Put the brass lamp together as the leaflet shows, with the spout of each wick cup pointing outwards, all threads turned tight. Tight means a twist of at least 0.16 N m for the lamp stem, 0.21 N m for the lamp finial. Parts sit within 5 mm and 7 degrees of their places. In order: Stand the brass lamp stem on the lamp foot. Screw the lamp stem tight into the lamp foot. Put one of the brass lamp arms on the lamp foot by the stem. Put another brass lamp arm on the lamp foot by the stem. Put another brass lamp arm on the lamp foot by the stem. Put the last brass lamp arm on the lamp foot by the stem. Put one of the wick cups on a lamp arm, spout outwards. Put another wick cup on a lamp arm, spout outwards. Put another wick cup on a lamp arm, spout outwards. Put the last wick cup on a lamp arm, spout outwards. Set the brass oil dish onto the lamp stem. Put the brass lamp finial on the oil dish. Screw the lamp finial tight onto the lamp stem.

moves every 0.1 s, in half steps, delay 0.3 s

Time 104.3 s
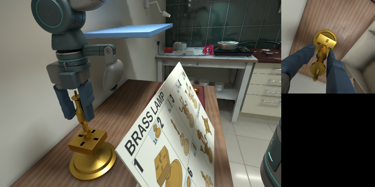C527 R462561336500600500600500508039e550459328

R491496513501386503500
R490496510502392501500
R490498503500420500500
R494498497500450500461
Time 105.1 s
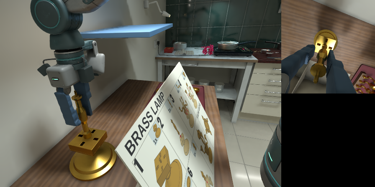C527 R459561339500600500526500597033e548463329

hold
R504496501500508500500
R508496500500548500500
R512496497500590500500
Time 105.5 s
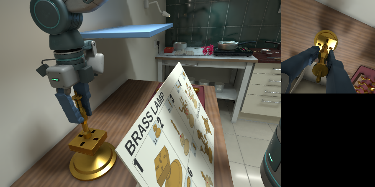C527 R458561338500600500526500597026e548462329

R513496495500614500500
R513496491500618500500
R510496490499618499500
R508496488497618501500
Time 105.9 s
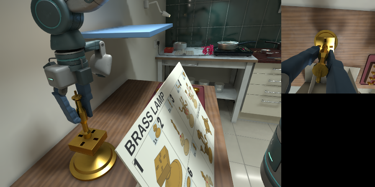C527 R460561337500600501578500563026e548461328

R505496487497618501500
R502496488498618500500
R499496488498616500500
R497496488498616501500
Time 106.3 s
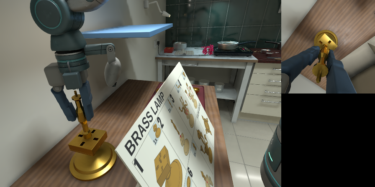C527 R461561335500600501599500484026e549460327

R494496492498618501500
R492496493498618501500
R491496495499618502500
R490496497499618502500
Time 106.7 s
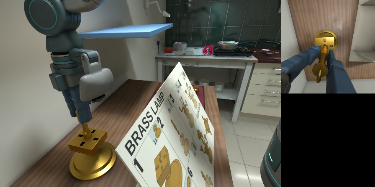C527 R459561332501600500554500416026e548462326

R489496501499616502500
R490496503500616502500
R491496507500618502500
R491496510501618502500
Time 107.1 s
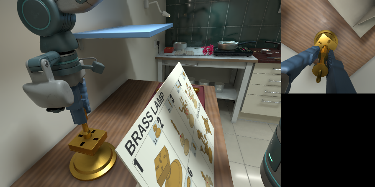C527 R457561332501600500484500401026e546464326

R493496512500616500500
R496496513500616500500
R497496515502618501500
R501496515502618501500
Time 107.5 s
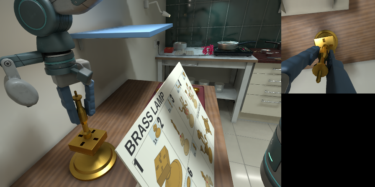C527 R455561333501600499416500446026e545466327

R504496515502616500500
R507496516502616500500
R510496514502616499500
R513496512502618499500
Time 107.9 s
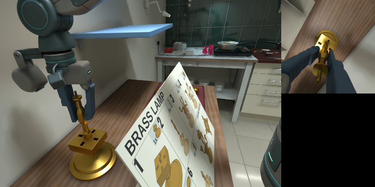C527 R454561336500600499403500526026e545467328

R513496510500618500500
R515496507500610500500
R511496505501570498500
hold
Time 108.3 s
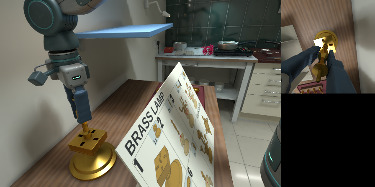C527 R456561338499600500455500589026e546465329

R504496503500504500500
hold
hold
R504496503500498500513
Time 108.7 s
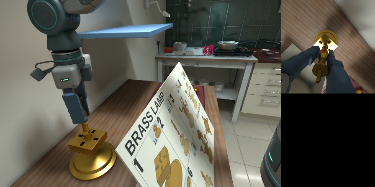C527 R457561339500600500485500599026e547464329

hold
hold
hold
R502496498500498500500
R500496502500486500500
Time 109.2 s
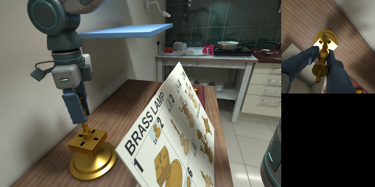C527 R457561339500600500484500599039e547464329

R497498508500468500500
R493498505500436500500
R490498497500408500500
R489496489499392502500
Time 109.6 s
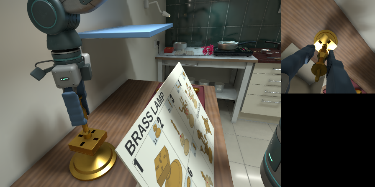C527 R456561340500600500474500597039e546465330

R493496486499388502500
R496496484500386500500
R496498483500388500500
R500498483501388502500
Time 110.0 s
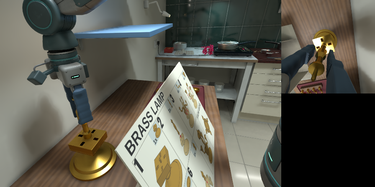C527 R454561338500600500417500556039e544467329

R503496483500388502500
R510494484500388500500
R512496484500388500500
R515498487498388499500
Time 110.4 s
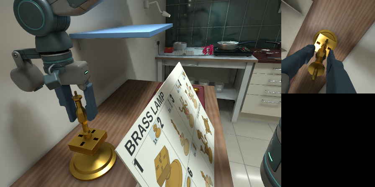C527 R453561335500600500401500489039e544468327

R516498487498388499500
R517496492500388500500
R520496495500388500500
R521496499500388500500
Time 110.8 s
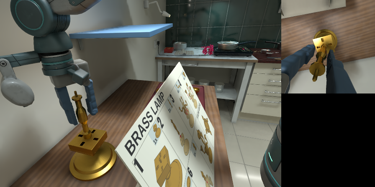C527 R455561332500600500439500421039e545466326

R523498503500388500500
R520496507500388500500
R518496509500388500500
R517498510500388500500
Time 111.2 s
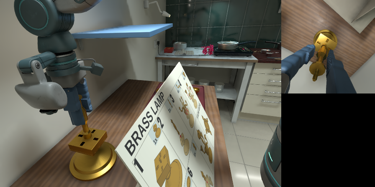C527 R458561331500600500514500401039e548462325

R515496514500388500500
R510496518500388500500
R508496518500388500500
R506498519500388500500
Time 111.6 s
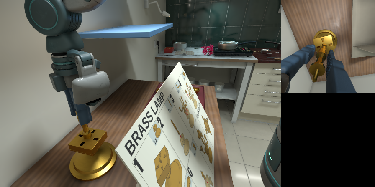C527 R461561333500600500581500442039e549460326

R502496518502388500500
R497498518502388500500
R494498515500388500500
R491496513500388500500
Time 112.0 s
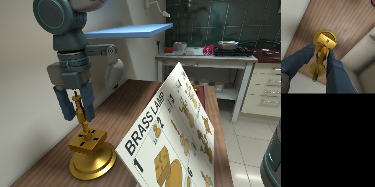C527 R462561336500600500598500518039e550459328

R491496511502392501500
R491496502501418502500
R494498497500450500461
R498498494500478500500
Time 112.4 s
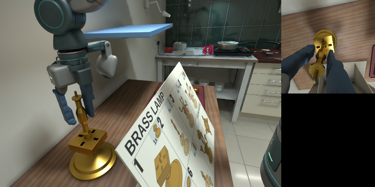C527 R460561339500600500556500583039e548462329

hold
hold
R504496501501508502500
R508496500501546502500
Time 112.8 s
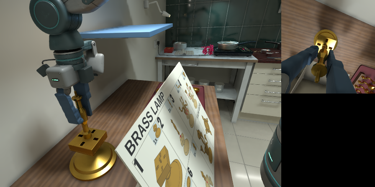C527 R458561338500600500526499597026e547463329

R513496496500590500500
R515496494500614500500
R513496491500616500500
R510496490500616500500
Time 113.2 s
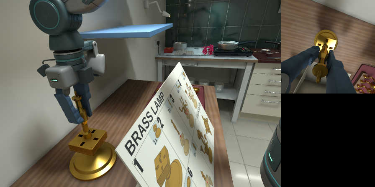C527 R459561338500600500546500589026e548462329

R508496488500616500500
R505496487500618500500
R502496486498618500500
R499496488498618500500
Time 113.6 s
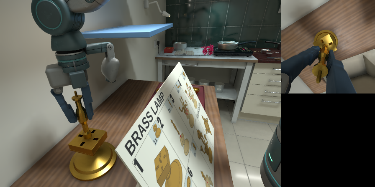C527 R461561336500600501597500526026e549461328

R497496488498616501500
R493496490498616501500
R491496492498618501500
R489496494499618502500
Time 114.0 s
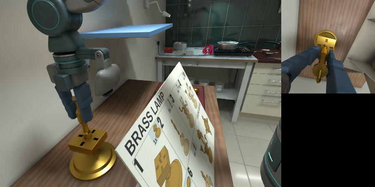C527 R461561334501600501584500445026e548461326

R490496497499616502500
R489496501499616502500
R488496503500618502500
R489496508500618502500
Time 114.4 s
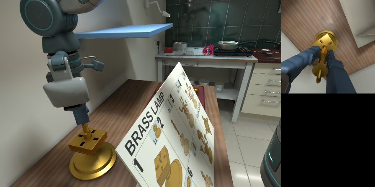C527 R458562332501600500515500401026e547464326

R491496510501616502500
R493496512501616502500
R494496514501616501500
R497496515502618501500
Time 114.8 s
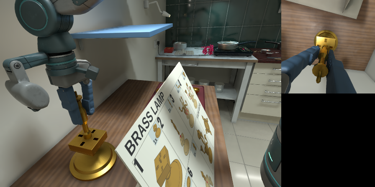C527 R456562333501600499437500422026e545466327

R501496515502618501500
R503496517500616500500
R507496516500616500500
R510496514502618499500
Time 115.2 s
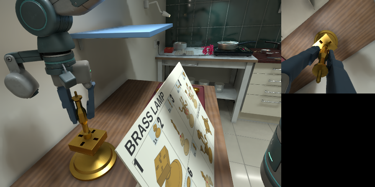C527 R454562335500600499400500495026e545467328

R513496512502618499500
R514496511502616499500
R515496507501608498500
R511496505500570500500
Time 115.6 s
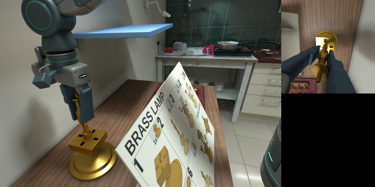C527 R455562338499600500437500578026e546466329

R507496504500528500500
hold
hold
R504496503500500498513
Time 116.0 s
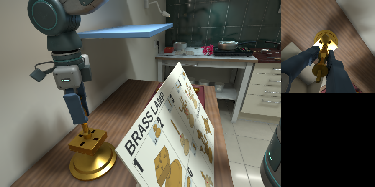C527 R457562338499600500484500599026e547464329

hold
hold
hold
R504498501500496500500
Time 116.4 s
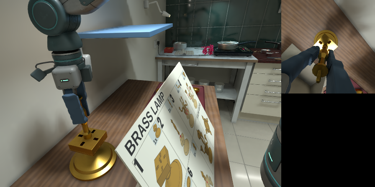C527 R457562338500600500485500599026e546464329

R502496502500486500500
R497496506500470500500
R493498503500436500500
R490498497499406502500
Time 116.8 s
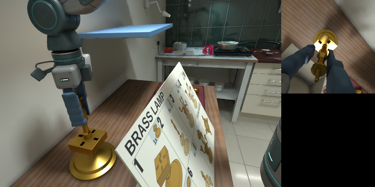C527 R457562339500600500483500599039e546465329

R489496491499390502500
R492496487500388500500
R493498484500388500500
R498498482500388500500
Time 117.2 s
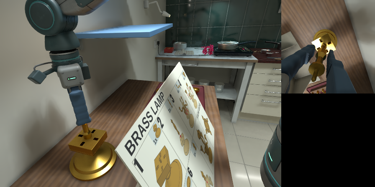C527 R455561339500600500437500578039e545467329

R501496482499388503500
R505496483500388502500
R508496484500388500500
R512496484500388500500
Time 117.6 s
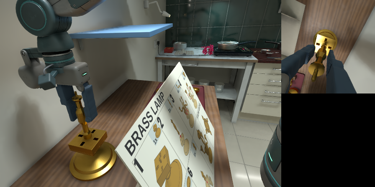C527 R453562336500600500400500509039e544468328

R515496487500388500500
R517496490500388500500
R519498491500388500500
R518496496500388500500
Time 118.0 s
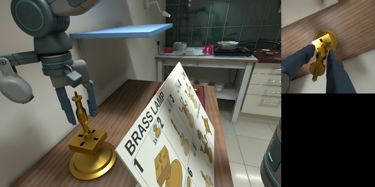C527 R454562332500600500424500435039e545466326

R521496499500388500500
R521496503500388500500
R520498505500388500500
R520496509500388498500
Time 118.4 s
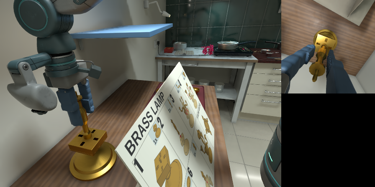C527 R457561331500600500494500400039e547463325

R516498512501388498500
R515496514500388500500
R512496516500388500500
R508496518500388500500
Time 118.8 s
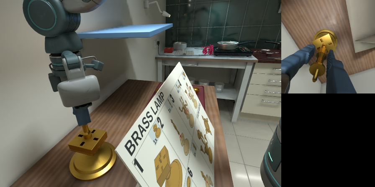C527 R461561332500600500568500427039e549460326

R504498520500388500500
R500498518500388500500
R499496516502388500500
R496496515502388501500
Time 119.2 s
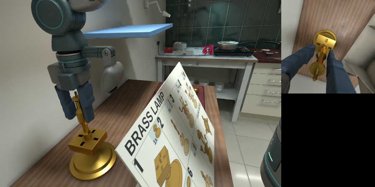C527 R462562336500600500600500508039e550460328

R491496513499388502500
R488498511499392502500
R491498502500418500500
R495498496501450502461
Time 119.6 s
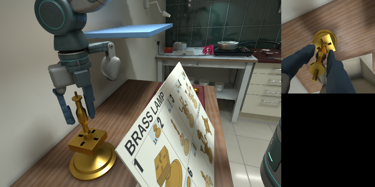C527 R461561339500600500571500570039e549461329

R498496494501478502500
hold
hold
R504496501500508500500
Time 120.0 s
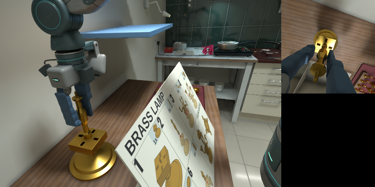C527 R459562339500600500527500596036e548463329

R508496500500546500500
R512496497500590500500
R513496495500614500500
R512496492500618500500
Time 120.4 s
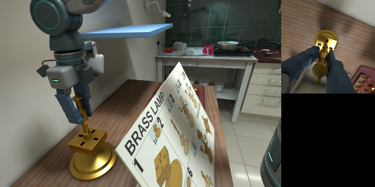C527 R459562338500600500531500595026e548462329

R510496490500618500500
R508496488500618500500
R505496487500618500500
R502496488498618500500
